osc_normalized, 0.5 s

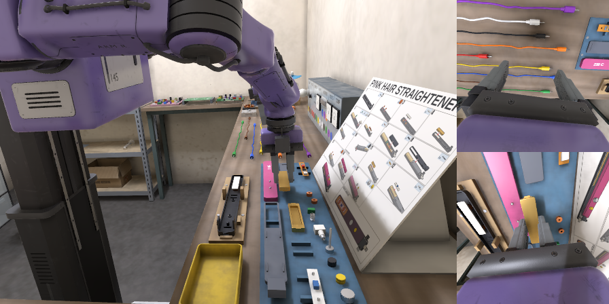R 480 22 49, 4 0 -100, 100 -2 4, 24. L 456 386 120, 16 -2 -99, -15 -99 0, 94. Base. Camera 423 -661 348, -10 94 -32, 99 9 -7

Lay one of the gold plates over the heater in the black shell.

[-0.627, 0.157, 0.035, -0.054, -0.126, 0.006, 1.00, 0.000, 0.000, 0.000, 0.000, 0.000, 0.000, -1.00, 0.000, 0.000, 0.000]
